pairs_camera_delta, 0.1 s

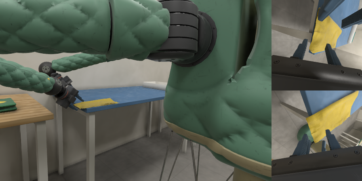R -382 39 928, 58 77 27, 61 -63 48, 49. L -332 81 886, 30 49 82, 48 -82 31, 50. Base. Camera 1040, 4 -99 -14

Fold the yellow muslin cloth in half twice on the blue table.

R: position x=+0 y=+0 z=+1 | L: position x=+2 y=+2 z=-1 grip=-3 | base forward=+0 left=+0 turn_left=+0.0
